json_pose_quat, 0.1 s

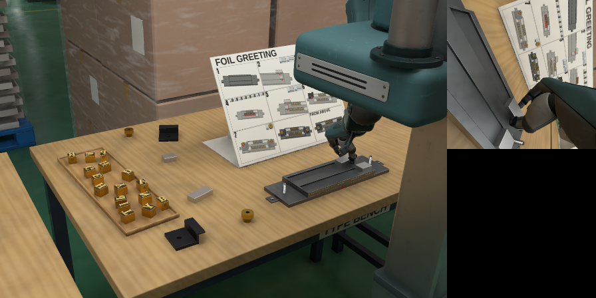R 332 -190 888, 0 -48 -88, 100 -1 0, 12, tips 15 28 125, 15 66 126, 7 44 74. Base. Camera -449 706 1450, 76 -49 -43, -54 -84 1
{"arm": {"position": [0.332, -0.190, 0.888], "rotation": [0.175, 0.687, 0.683, -0.177], "gripper": 0.012, "thumb": [0.015, 0.028, 0.125], "index": [0.015, 0.066, 0.126], "middle": [0.007, 0.044, 0.074]}, "base": [0.000, 0.000, 0.000]}

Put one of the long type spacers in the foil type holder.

{"arm": {"position": [0.332, -0.189, 0.888], "rotation": [0.175, 0.687, 0.682, -0.178], "gripper": 0.008, "thumb": [0.015, 0.030, 0.124], "index": [0.015, 0.061, 0.125], "middle": [0.007, 0.044, 0.072]}}
